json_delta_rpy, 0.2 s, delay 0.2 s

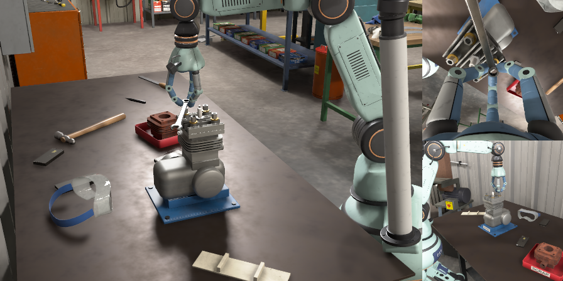R 456 132 283, 2 -1 -100, 86 -51 2, 14, tips 0 -15 146, 15 8 146, -12 7 146. Base. Camera -22 1242 711, 32 -86 -41, -94 -34 0

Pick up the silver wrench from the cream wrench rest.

{"arm": {"position": {"x": 0.0, "y": 0.2, "z": -1.5}, "grip": 0.00, "thumb": {"thumb_x": 0.0, "thumb_y": 0.0, "thumb_z": 0.9}, "middle": {"middle_x": 0.1, "middle_y": 0.9, "middle_z": -0.2}}}
